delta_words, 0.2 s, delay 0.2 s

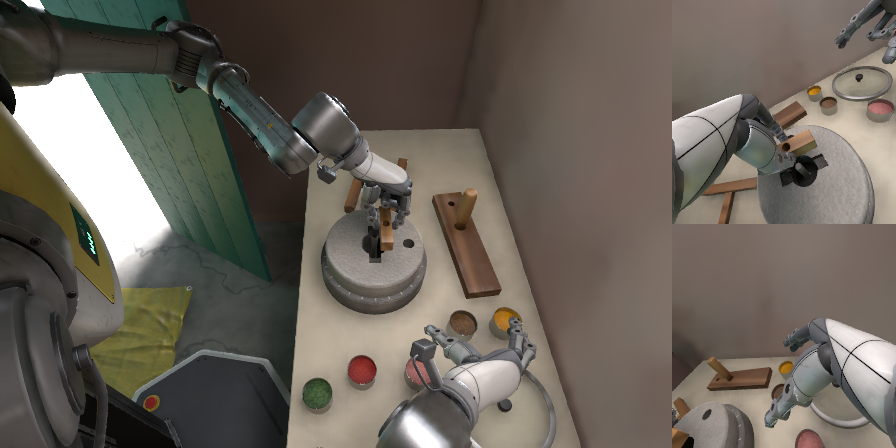R 185 581 256, 3 57 82, 100 0 -4, 104, tips 9 -10 133, 26 112 135, 7 113 135, -11 44 71. L 74 604 481, 0 98 -18, -100 1 1, 8, tips 16 -33 134, 17 -66 136, 7 -49 68, -11 -46 60. Base. Camera 1504, -3 78 62, 100 4 0

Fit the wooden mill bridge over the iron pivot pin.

R right 0t500500500m500501499r500500499 L left 18 down 6 cw 1 close 8t500486496i502514496m500500501r500501501 B500500500
